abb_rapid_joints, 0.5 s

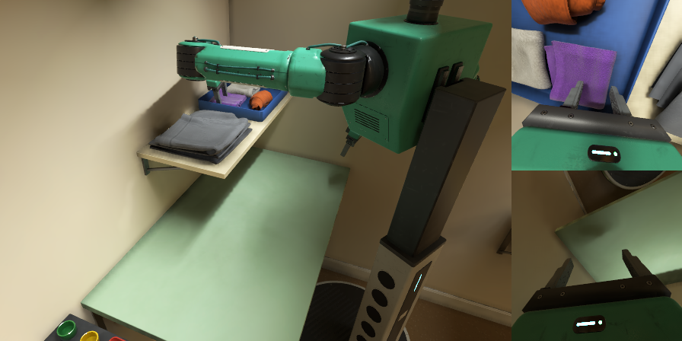R joints -13 35 -23 126 20 -82 17, 371 -239 195, 25 8 -96, -34 94 -1, 96. L joints 88 33 -101 72 98 -62 69, 745 188 404, 15 -25 -96, -51 81 -29, 52. Torso joints 938. Base. Camera -440 859 953, 67 -48 -56, -58 -82 2
T_ROB_R: MoveAbsJ [-12.7,35.0,-23.4,125.7,20.3,-82.1,17.2], vmax, fine, tool0;
T_ROB_R: g_MoveTo 95.5;
T_ROB_L: MoveAbsJ [88.0,33.1,-101.0,72.2,98.2,-62.2,69.2], vmax, fine, tool0;
T_ROB_L: g_MoveTo 51.6;
Set_torso [937.5];
Set_base [0.0,0.0,0.0];

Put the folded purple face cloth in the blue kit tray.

T_ROB_L: MoveAbsJ [91.2,34.5,-100.3,75.6,97.5,-65.9,71.7], vmax, fine, tool0;
Set_base [0.1,-0.2,0.0];
